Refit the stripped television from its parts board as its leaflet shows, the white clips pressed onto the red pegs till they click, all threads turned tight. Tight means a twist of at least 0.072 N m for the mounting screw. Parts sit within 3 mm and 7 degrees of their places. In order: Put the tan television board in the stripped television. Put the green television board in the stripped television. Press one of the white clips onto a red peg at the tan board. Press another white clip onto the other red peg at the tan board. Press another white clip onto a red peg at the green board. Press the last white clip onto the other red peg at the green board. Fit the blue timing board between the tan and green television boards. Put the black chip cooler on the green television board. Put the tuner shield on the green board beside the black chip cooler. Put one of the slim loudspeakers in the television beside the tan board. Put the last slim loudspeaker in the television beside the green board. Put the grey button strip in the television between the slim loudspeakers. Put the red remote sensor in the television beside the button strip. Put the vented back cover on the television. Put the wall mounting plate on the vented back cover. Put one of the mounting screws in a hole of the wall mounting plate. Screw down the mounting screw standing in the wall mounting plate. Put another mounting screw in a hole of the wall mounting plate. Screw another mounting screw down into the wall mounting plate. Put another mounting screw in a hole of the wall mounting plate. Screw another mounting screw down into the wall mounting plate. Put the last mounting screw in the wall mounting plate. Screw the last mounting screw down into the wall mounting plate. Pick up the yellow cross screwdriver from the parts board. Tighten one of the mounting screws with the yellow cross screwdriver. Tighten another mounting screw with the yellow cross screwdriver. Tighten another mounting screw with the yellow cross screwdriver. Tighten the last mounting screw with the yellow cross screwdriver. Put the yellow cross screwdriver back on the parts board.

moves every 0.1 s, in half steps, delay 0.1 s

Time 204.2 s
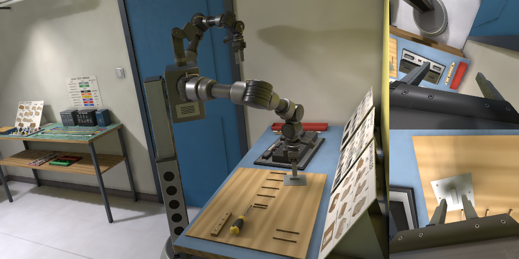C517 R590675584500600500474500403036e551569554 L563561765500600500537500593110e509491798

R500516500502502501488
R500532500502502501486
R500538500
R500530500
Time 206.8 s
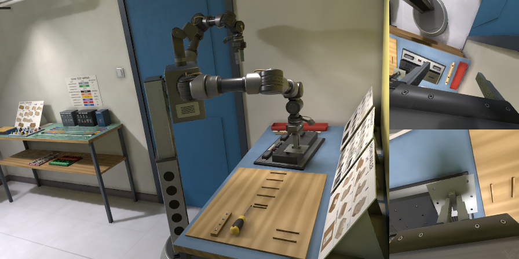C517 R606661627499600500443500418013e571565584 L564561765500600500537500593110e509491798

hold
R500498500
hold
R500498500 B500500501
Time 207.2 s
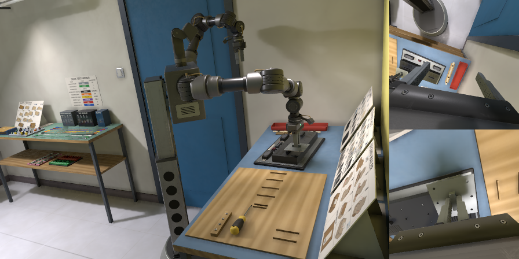C517 R607661630500600500442500419013e572565588 L564561765500600500537500593110e509491798

B500500511
B500500529
R500498504 L498500504 B500500544
B500500547
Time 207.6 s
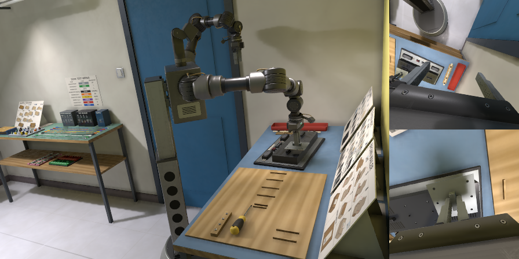C517 R609661635500600500445500417013e576565592 L561561768500600500534500594110e505491800

B500500537
B500500520
hold
R500500489 L503498488
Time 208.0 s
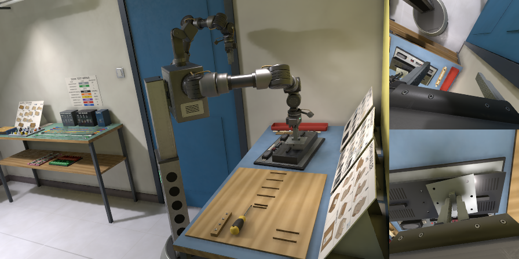C517 R613660653500600499454499411013e585565606 L551561780500600500524500597110e492491804

hold
hold
hold
hold
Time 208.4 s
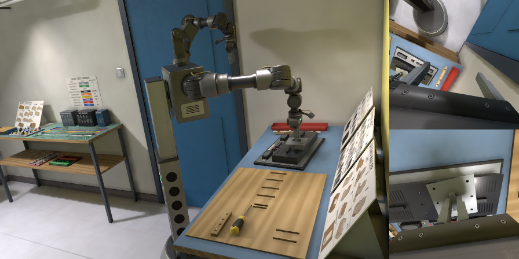C517 R614661651500600500454500411013e585565604 L552561777500600500524500597110e493491804

hold
hold
R508500532500508500500
R513504566500514500500
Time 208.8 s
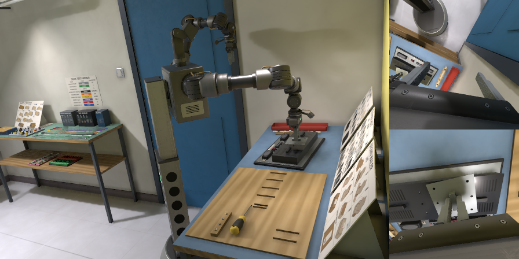C517 R614660651500600500453500412013e585565605 L551561778500600500524500597110e493491804

R516520581500516500500
R513538571500514500500
R510534543500510500500
R503518512
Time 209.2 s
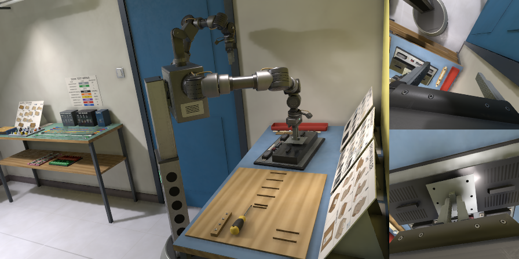C517 R617666667500600500444499417013e587570619 L551561779500600500524500597110e493491804

hold
R497500497
hold
hold
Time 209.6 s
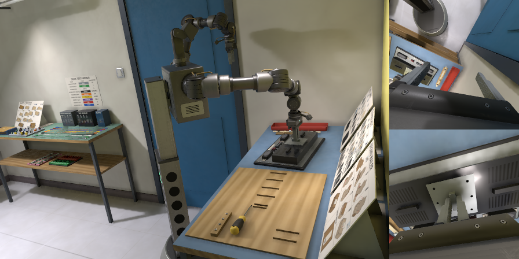C517 R617667666500600500443500418013e587571621 L551561778500600500524500597110e493491804

hold
hold
hold
hold
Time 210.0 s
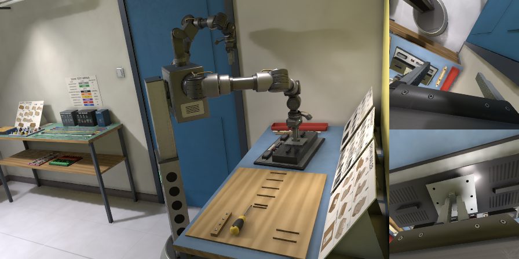C517 R617667667500600500443500418013e587571621 L551561778500600500524500597110e493491804

hold
R500500500
R503504499502500501500
R503506499
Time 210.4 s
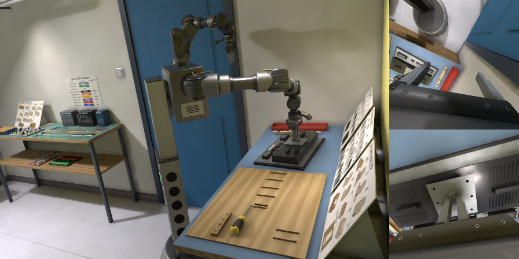C517 R617667667500600500443500418013e587572621 L551561778500600500524500597110e493491804

R501508498
R501508498
R500498500
R501498498
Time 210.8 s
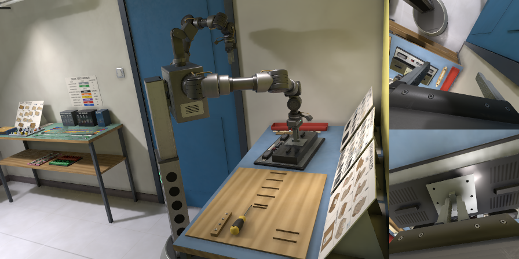C517 R617668667500600501443500418013e587572621 L551561778500600500524500597110e493491804

hold
hold
hold
hold
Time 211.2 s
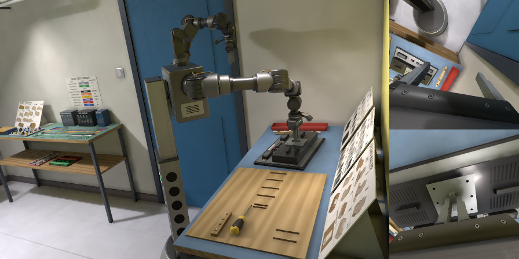C517 R617668667499600501443500418013e587572621 L551561778500600500524500597110e493491804

R501494498
R500490500
R500490500
hold
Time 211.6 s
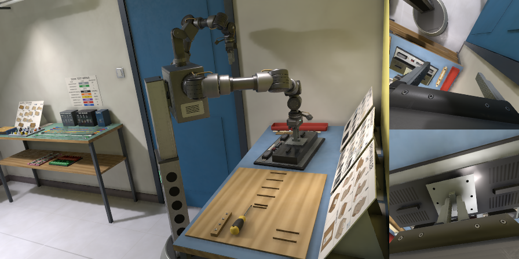C517 R618667667500600501443500418013e587572621 L552561778500600500524500597110e493491804

R498496499
hold
hold
hold
hold
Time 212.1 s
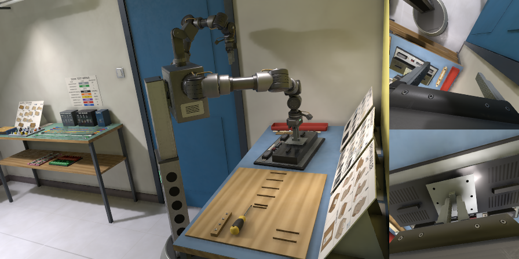C517 R617666667500600501443500418013e587571621 L551561778500600500524500597110e493491804

R499500502
R499504502
R499508502
R499510502
R500510500
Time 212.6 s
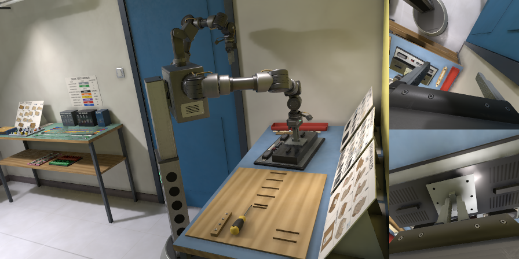C517 R617668667500600501443500418013e587572621 L551561778500600500524500597110e493491804

R500510500
R500506500
hold
hold
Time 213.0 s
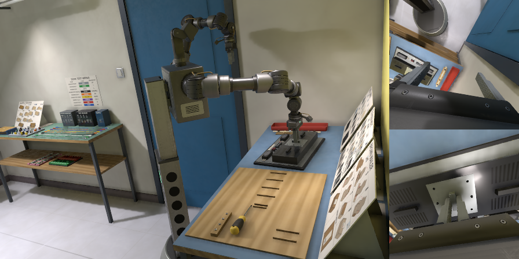C517 R617669667499600501443500418013e587573622 L551561778500600500524500597110e493491804

R500504500500500500510
R500504500500500500509
hold
hold
hold
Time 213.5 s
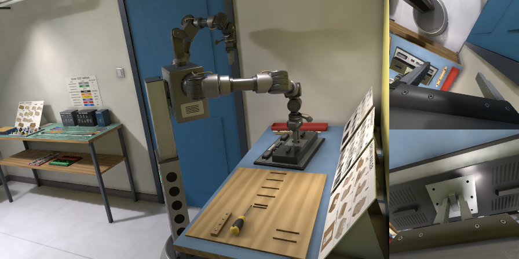C517 R617670667499600501443500418022e587574622 L551561778500600500524500597110e493491804

hold
R500478500
R496456494
R479446463500510500500
R457454427500520500500
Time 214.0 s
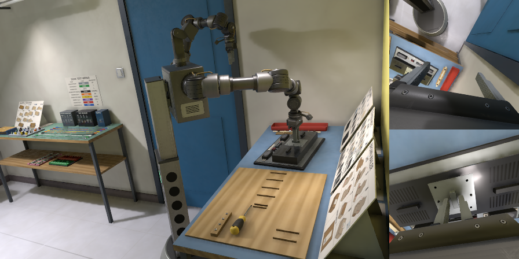C517 R617665667500600501444500417022e587571620 L551561778500600500524500597110e493491804

R441472399500526500500
R433490387499528502500
R431500382499530502500e462498375
R432500384499532502500e452496378 Le500500500
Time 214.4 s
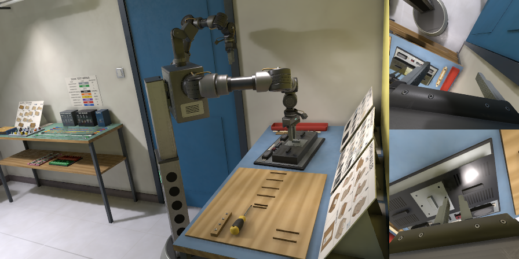C517 R608659652500600501432500426022e583567598 L551561778500600500524500597110e493491804

R430500383499532502500e444498381
R429500385499532502500e433502382
R427500384500530500500e423500385
R428502383499530502500e417502393
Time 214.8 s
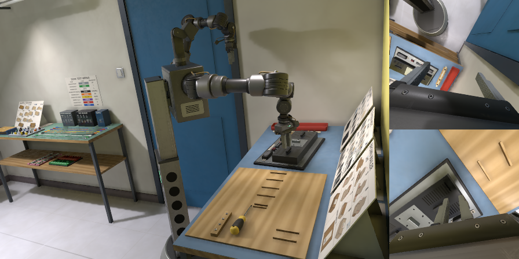C517 R594659628500600500418500443022e571567573 L551561778500600500524500597110e493491804

R430500383499530502500e407502397
R431500386499530502500e399504405
R428500387500530500500e388504411
R428500387500532500500e377504417
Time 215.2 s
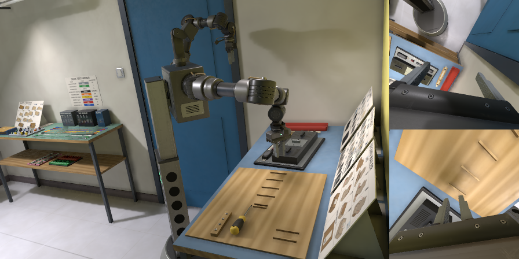C517 R577659601500600500406500465022e552567551 L551561778500600500524500597110e493491804

R427500386500532500500e370504428
R425500386499530502500
R421500390499530502500
R416500397498530499500
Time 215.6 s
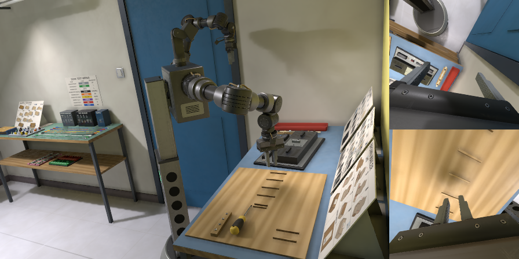C517 R562659577500600501401500487022e524568536 L551561778500600500524500597110e493491804

R406500404498532499500
R399500410500532500500e358482486 Le500500500
R396500417500532500500
R391498419497530501500
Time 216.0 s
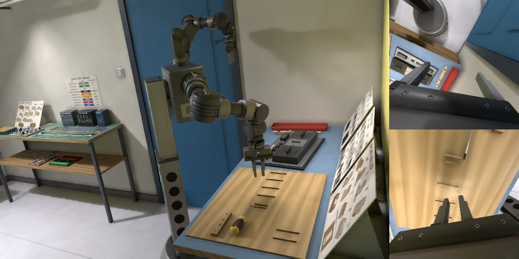C517 R543659558500600501400500509022e494568530 L551561778500600500524500597110e493491804

R393498420498530499500
R395500419500530500500e376488526
R397504415500530500500
R406514419500528500500
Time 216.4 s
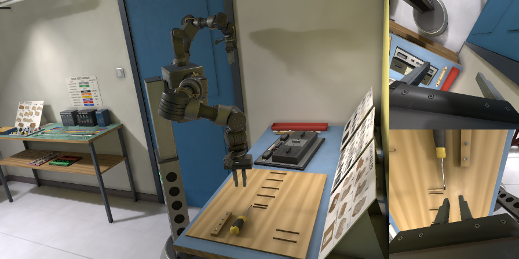C517 R520659541500600500405500531022e467563533 L551561778500600500524500597110e493491804

R428538435499522502500
R455562457499516502500e477532508 Le501500498
R480566481
R494554493498502499500
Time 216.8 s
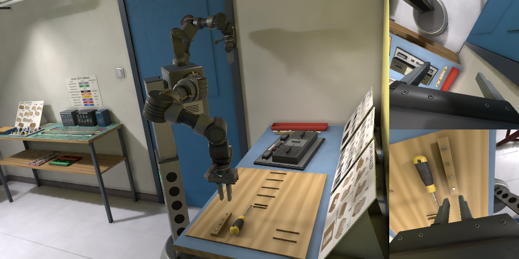C517 R505666527500600501411499546022e455565538 L551561778500600500524500597110e493491804

R500530500
R499512502
R499502502
hold
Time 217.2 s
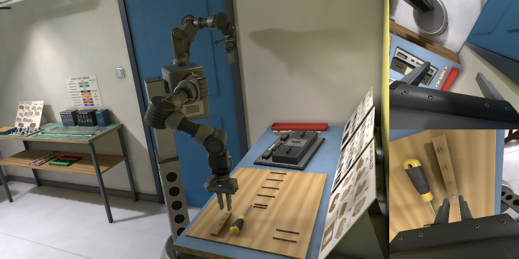C517 R504674527500600500411500546022e455569537 L551561778500600500524500597110e493491804

hold
hold
hold
R500500500
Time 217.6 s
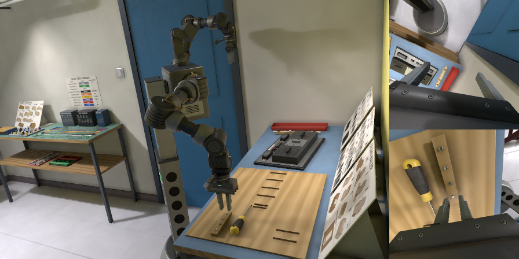C517 R504674527500600500411500547022e455569537 L551561778500600500524500597110e493491804

hold
hold
R501512498500500500495
R502524496
R501526498
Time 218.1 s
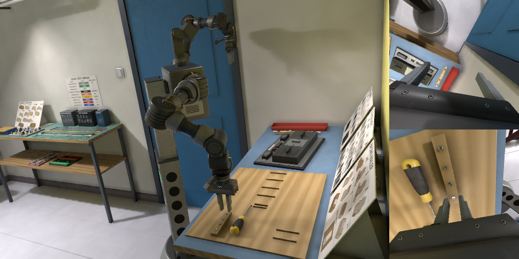C517 R504676526500600500411500547022e456570537 L551561778500600500524500597110e493491804

R500522500
R500512500
R502504501
hold
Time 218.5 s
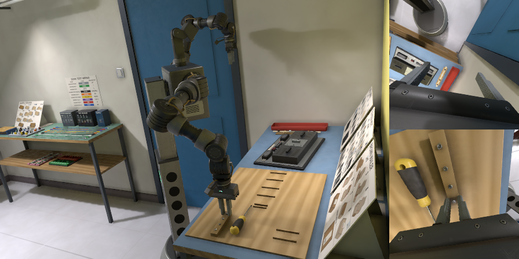C517 R504680526500600500411500547017e457572537 L551561778500600500524500597110e493491804

R500500500500500500483
R500500500
hold
hold
hold
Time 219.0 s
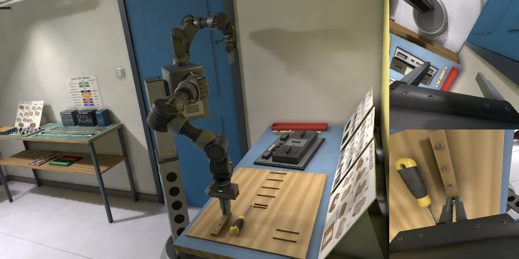C517 R504680526500600500411500546008e458572537 L551561778500600500524500597110e493491804

hold
R500478500
R500452500e485476505
R506416507500494500500e482456506 Le498498499
R516398518500486500500e487446505
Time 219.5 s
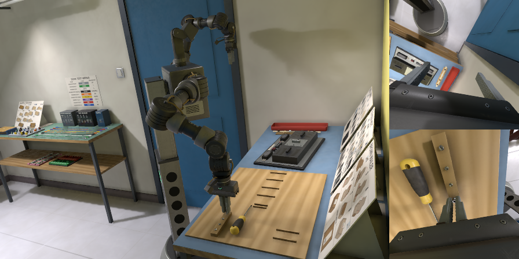C517 R504675526500600500411500546008e456570537 L551561778500600500524500597110e493491804

R543414542500460500500
R573450568502434501500
R596482582501416503500
R601496584500412500500e606508471
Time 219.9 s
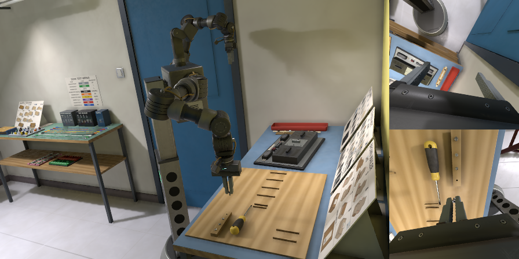C517 R512659534500600500402501522008e459561536 L551561778500600500524500597110e493491804

R602502582500412500500e615518475
R601500580500414500500e625520481
R599498579502414501500e630520490
R601498580501414498500
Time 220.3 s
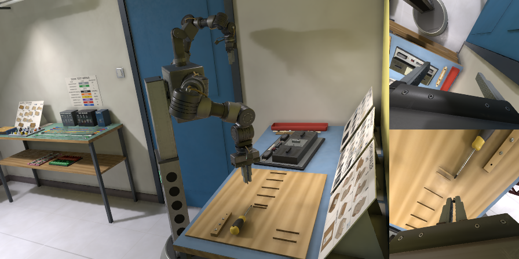C517 R534659551500600500408500460008e483563530 L551561778500600500524500597110e493491804

R597500584500414500500
R589500588500416500500
R579500594500414500500
R574500601501414498500
